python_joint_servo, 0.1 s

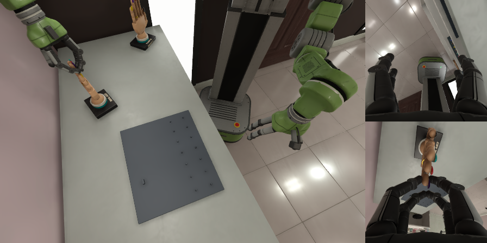R joints 48 61 22 20 142 140 -78, 533 -591 238, 11 27 -96, -94 34 -2, 8, tips 19 -13 146, 18 11 146, -18 5 145, -18 -5 145. L joints -11 17 28 69 118 151 -142, 562 106 101, 0 0 -100, 0 -100 0, 126, tips 18 74 147, 18 -74 147, -18 -74 147, -18 74 147. Torso joints 751. Base. Camera 861 -134 638, -47 -13 -87, -24 97 -1
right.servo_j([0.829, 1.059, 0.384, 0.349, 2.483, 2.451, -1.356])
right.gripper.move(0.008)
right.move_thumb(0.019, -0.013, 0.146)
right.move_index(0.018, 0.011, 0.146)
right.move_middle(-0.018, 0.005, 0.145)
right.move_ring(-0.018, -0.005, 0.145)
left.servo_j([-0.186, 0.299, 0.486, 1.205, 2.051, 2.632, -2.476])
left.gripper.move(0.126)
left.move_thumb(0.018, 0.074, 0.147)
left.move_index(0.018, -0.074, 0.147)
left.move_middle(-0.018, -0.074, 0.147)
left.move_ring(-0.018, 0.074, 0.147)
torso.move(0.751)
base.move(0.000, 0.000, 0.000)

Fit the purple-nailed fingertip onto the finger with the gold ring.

right.servo_j([0.829, 1.055, 0.367, 0.361, 2.497, 2.431, -1.345])
right.gripper.move(0.000)
right.move_thumb(0.019, 0.001, 0.140)
right.move_index(0.018, -0.008, 0.137)
right.move_middle(-0.018, -0.012, 0.136)
right.move_ring(-0.018, 0.011, 0.136)
left.servo_j([-0.187, 0.300, 0.484, 1.204, 2.052, 2.631, -2.475])
